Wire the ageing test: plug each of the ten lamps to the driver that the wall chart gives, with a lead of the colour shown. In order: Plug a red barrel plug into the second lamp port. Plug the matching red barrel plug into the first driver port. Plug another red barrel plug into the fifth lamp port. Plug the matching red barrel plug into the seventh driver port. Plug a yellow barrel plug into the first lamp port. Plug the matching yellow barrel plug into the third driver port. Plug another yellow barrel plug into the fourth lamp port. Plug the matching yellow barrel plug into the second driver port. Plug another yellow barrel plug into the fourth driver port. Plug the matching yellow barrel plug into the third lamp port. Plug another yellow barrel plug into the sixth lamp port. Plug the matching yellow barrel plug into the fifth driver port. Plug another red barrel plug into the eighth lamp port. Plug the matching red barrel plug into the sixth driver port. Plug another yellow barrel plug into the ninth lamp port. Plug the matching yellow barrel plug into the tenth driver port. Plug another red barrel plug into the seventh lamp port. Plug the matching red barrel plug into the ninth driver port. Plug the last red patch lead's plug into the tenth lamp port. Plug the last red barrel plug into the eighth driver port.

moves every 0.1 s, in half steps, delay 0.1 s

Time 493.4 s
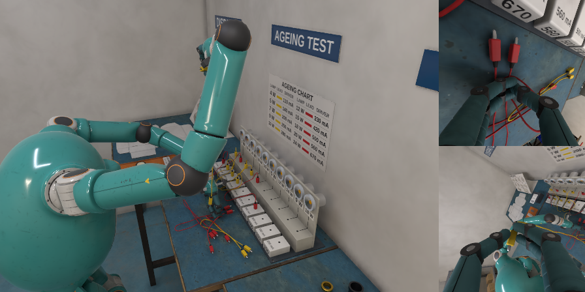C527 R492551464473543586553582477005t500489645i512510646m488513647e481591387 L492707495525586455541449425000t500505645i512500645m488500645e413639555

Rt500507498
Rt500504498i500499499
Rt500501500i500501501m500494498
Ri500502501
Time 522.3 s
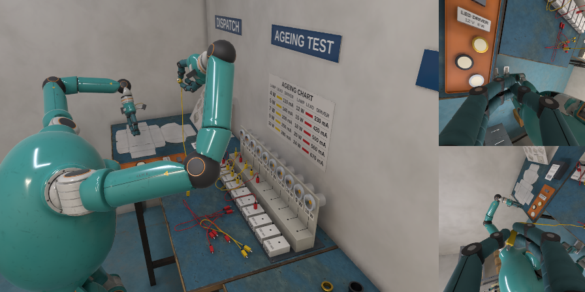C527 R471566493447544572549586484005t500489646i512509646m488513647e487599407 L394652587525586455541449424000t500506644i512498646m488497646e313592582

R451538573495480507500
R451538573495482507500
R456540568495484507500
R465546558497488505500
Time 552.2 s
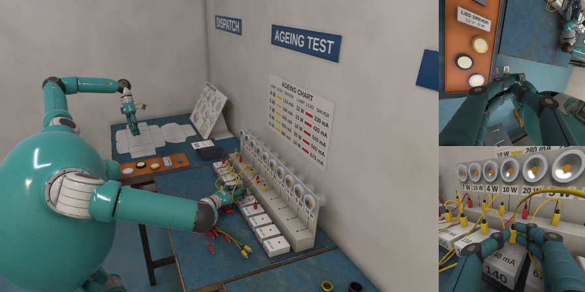C527 R517697525572505569569487429005t500490645i512512646m488513646e481651424 L394652587525586455541449424000t500505644i512497646m488497646e313592582

R500524498
hold
R498516498
hold
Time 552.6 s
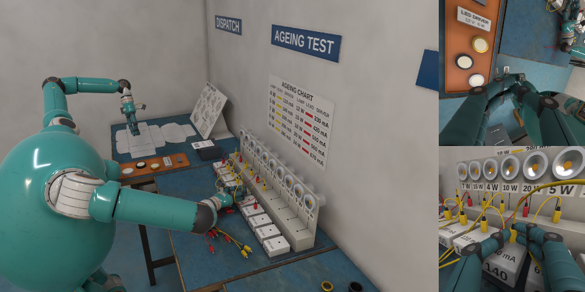C527 R518699525572504569569487429005t500490644i512512646m488513646e481652425 L394652587525586455541449424000t500505644i512497646m488497646e313592582

R498508498
R498502498
R500500498
hold
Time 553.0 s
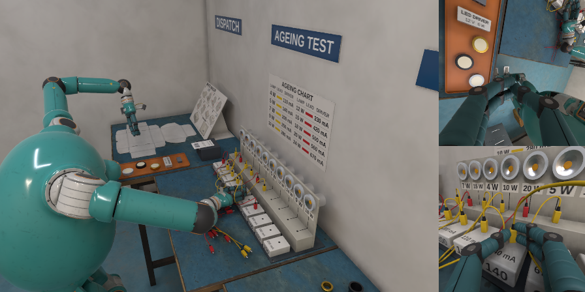C527 R517699525572505569569487429005t500490645i512512646m488513647e481652424 L394652587525586455541449425000t500505644i512497646m488497646e313592582

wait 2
Rt500510495i500492497m500491496
Rt500503498i500498499m500497498
Rt500489500i500510500m500508500
Rt500483501i500517501m500514500
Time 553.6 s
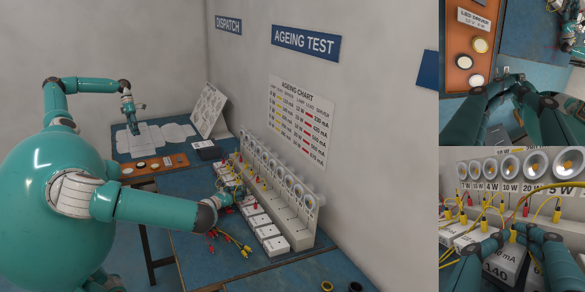C527 R517698525572505569569487429006t500490645i512512646m488513646e481651424 L394652587525586455541449424000t500505644i512497646m488497646e313592582

Rt500481501i500517500m500517500
Rt500486500i500512500m500512500
Rt500493500
R500500502i500502500
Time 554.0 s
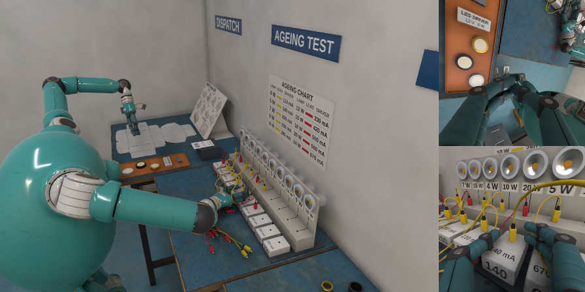C527 R517699525572505569569487429040t500471645i512528646m488528646e481651424 L394652587525586455541449424000t500505644i512497646m488497646e313592582

hold
R498500500
R498500498
R495498493
R490496490
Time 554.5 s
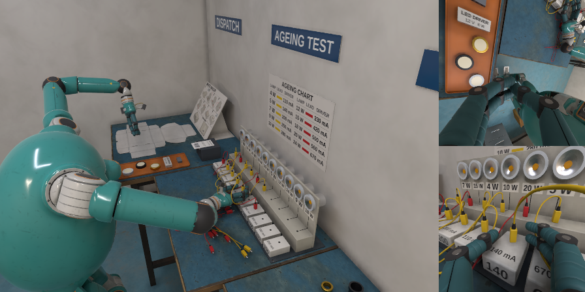C527 R517699525572505569569487429045t500469645i512530646m488531646e481651424 L394652587525586455541449424000t500505644i512497646m488497646e313592582

R490494490498500500500
R490494492496500503500
R487488488495500505500
R482484483493500507500
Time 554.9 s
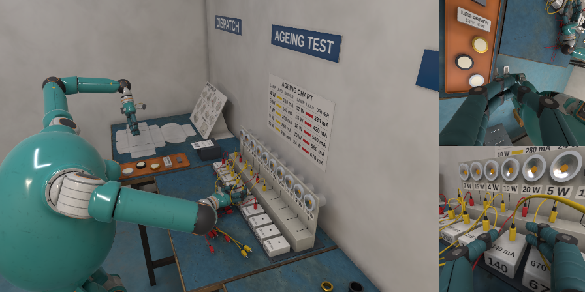C527 R515697523572507569569487429045t500469645i512530646m488531646e482650422 L394652587525586455541449424000t500505644i512497646m488497646e313592582

R478480480492500510500
R475480476488500513500
R468478472481500518500e519438484
R463478469476498523500e523414491
